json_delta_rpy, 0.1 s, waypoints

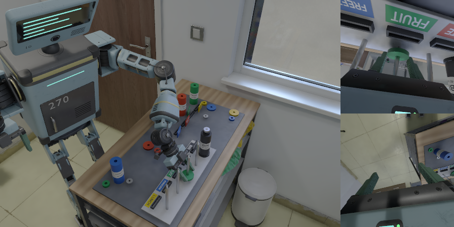R 375 -333 359, 9 1 -100, -17 99 0, 110. L 653 211 53, 62 17 -76, -26 97 1, 55. Base. Camera 1141 -373 1025, -55 54 -64, 70 72 0

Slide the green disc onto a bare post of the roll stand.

{"right": {"position": {"x": -0.1, "y": -0.1, "z": -0.9}, "rotation": {"roll": -0.1, "pitch": 0.5, "yaw": -0.7}}, "left": {"position": {"x": -0.7, "y": -0.6, "z": -17.0}, "rotation": {"roll": -0.1, "pitch": 0.2, "yaw": -0.1}, "grip": 0.41}, "base": {"forward": 0.1, "left": -0.5, "turn_left": 0.0}}
